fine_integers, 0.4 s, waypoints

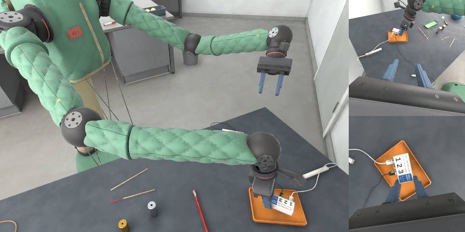R 1107 -280 827, 28 0 -96, 0 -100 0, 34. L 1012 34 996, 10 -76 -64, -99 -10 -3, 45. Camera 1057 -696 1471, -40 64 -65, 88 48 -7
110695,-28044,82695,-31105,-73,-4410,3400,101188,3352,99614,17946,-16485,8745,4496

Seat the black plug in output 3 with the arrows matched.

110675,-27939,81871,-31104,-71,-4411,2872,101197,3384,99597,17938,-16479,8750,4496
